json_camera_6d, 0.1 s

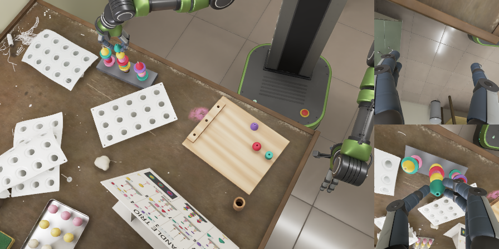R -259 -289 1391, 7 38 92, 100 2 -8, 22, tips 0 -20 145, 12 19 146, -12 20 146. L 483 147 1276, 6 38 93, 28 -90 35, 126, tips 0 75 145, 12 -74 147, -12 -74 147. Camera 1357, -6 -38 -92
{"right": {"position": [-0.259, -0.289, 1.391], "rotation": [0.050, -0.926, 0.375, 0.996, 0.020, -0.084], "gripper": 0.022, "thumb": [0.000, -0.020, 0.145], "index": [0.012, 0.019, 0.146], "middle": [-0.012, 0.020, 0.146]}, "left": {"position": [0.483, 0.147, 1.276], "rotation": [-0.958, -0.238, 0.157, 0.279, -0.896, 0.346], "gripper": 0.126, "thumb": [0.000, 0.075, 0.145], "index": [0.012, -0.074, 0.147], "middle": [-0.012, -0.074, 0.147]}}

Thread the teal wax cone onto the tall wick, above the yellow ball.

{"right": {"position": [-0.258, -0.282, 1.409], "rotation": [0.050, -0.925, 0.376, 0.996, 0.021, -0.082], "gripper": 0.007, "thumb": [0.000, -0.015, 0.144], "index": [0.012, 0.015, 0.146], "middle": [-0.012, 0.015, 0.145]}, "left": {"position": [0.483, 0.147, 1.276], "rotation": [-0.959, -0.238, 0.156, 0.279, -0.896, 0.346], "gripper": 0.126, "thumb": [0.000, 0.075, 0.145], "index": [0.012, -0.074, 0.147], "middle": [-0.012, -0.074, 0.147]}}
